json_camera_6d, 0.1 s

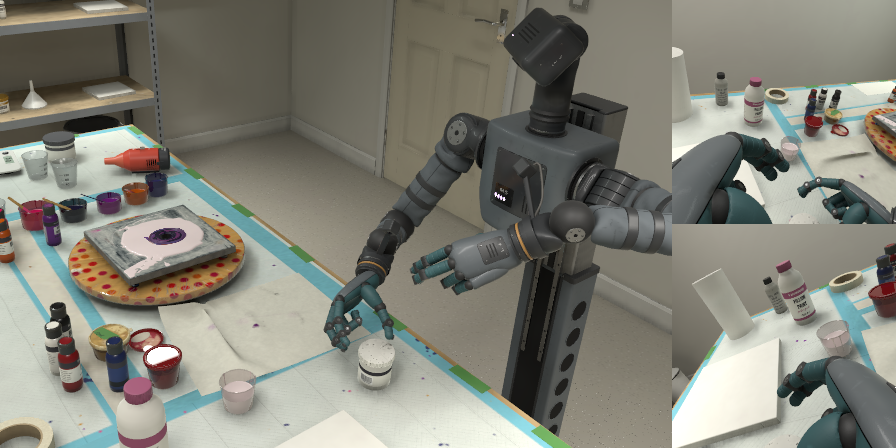R 53 203 1286, 29 82 -50, -94 13 -32, 71, tips 15 3 124, 24 89 125, 6 90 126, -10 42 58, -22 41 52. L 169 70 1158, -39 34 86, 86 -19 47, 76, tips 15 -1 125, 23 -92 126, 6 -92 126, -10 -40 66, -22 -39 60. Camera 873, 4 -89 -46
{"right": {"position": [0.053, 0.203, 1.286], "rotation": [0.200, -0.564, -0.802, -0.937, 0.129, -0.324], "gripper": 0.071, "thumb": [0.015, 0.003, 0.124], "index": [0.024, 0.089, 0.125], "middle": [0.006, 0.090, 0.126], "ring": [-0.010, 0.042, 0.058], "little": [-0.022, 0.041, 0.052]}, "left": {"position": [0.169, 0.070, 1.158], "rotation": [-0.323, -0.921, 0.219, 0.863, -0.192, 0.467], "gripper": 0.076, "thumb": [0.015, -0.001, 0.125], "index": [0.023, -0.092, 0.126], "middle": [0.006, -0.092, 0.126], "ring": [-0.010, -0.040, 0.066], "little": [-0.022, -0.039, 0.060]}}

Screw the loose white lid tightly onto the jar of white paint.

{"right": {"position": [0.031, 0.177, 1.289], "rotation": [0.203, -0.495, -0.845, -0.953, 0.097, -0.286], "gripper": 0.081, "thumb": [0.015, -0.001, 0.124], "index": [0.024, 0.094, 0.125], "middle": [0.006, 0.094, 0.126], "ring": [-0.010, 0.042, 0.061], "little": [-0.021, 0.039, 0.056]}, "left": {"position": [0.169, 0.070, 1.157], "rotation": [-0.339, -0.918, 0.204, 0.853, -0.209, 0.479], "gripper": 0.076, "thumb": [0.015, -0.001, 0.125], "index": [0.023, -0.092, 0.126], "middle": [0.006, -0.092, 0.126], "ring": [-0.010, -0.040, 0.066], "little": [-0.021, -0.039, 0.060]}}
